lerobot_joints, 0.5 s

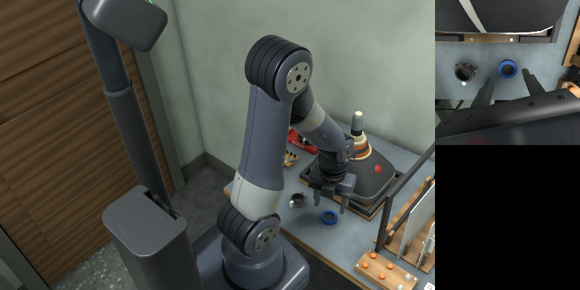R joints 7 22 123 0 36 -25, 334 -33 62, -1 0 -100, 30 -95 -1, 59. Torso joints 432. Camera -309 -427 960, 45 60 -66, 72 -69 -13
{"j1.pos": 7.1, "j2.pos": 21.8, "j3.pos": 122.8, "j4.pos": 0.3, "j5.pos": 35.9, "j6.pos": -25.0, "grip.pos": 54, "t1.pos": 432.1}

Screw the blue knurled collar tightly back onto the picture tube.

{"j1.pos": 7.0, "j2.pos": 25.5, "j3.pos": 123.4, "j4.pos": 0.4, "j5.pos": 31.6, "j6.pos": -24.8, "grip.pos": 54, "t1.pos": 432.0}
